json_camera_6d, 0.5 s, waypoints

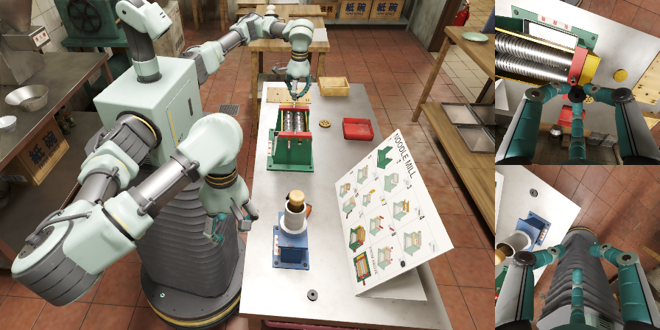R -42 130 650, 3 72 69, -100 -1 5, 42, tips 0 -29 146, 25 15 147, -25 15 146. L 192 -279 1214, 3 72 69, -65 -51 56, 22, tips 0 18 146, 17 -10 146, -17 -10 146. Base. Camera 853, -3 -72 -69
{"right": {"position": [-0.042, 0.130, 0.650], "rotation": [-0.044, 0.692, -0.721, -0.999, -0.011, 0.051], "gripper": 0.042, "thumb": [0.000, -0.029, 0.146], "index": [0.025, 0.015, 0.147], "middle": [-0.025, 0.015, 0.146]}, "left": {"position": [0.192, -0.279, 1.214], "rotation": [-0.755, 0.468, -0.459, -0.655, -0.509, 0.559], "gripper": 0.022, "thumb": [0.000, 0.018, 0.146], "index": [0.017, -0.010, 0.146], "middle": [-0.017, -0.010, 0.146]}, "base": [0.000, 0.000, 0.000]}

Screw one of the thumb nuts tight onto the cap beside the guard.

{"right": {"position": [-0.043, 0.130, 0.650], "rotation": [-0.044, 0.691, -0.721, -0.999, -0.010, 0.051], "gripper": 0.042, "thumb": [0.000, -0.030, 0.146], "index": [0.025, 0.015, 0.147], "middle": [-0.025, 0.015, 0.146]}, "left": {"position": [0.187, -0.266, 1.217], "rotation": [-0.755, 0.468, -0.459, -0.655, -0.509, 0.559], "gripper": 0.008, "thumb": [0.000, 0.003, 0.139], "index": [0.001, -0.002, 0.138], "middle": [0.002, 0.003, 0.134]}, "base": [0.000, 0.000, 0.000]}
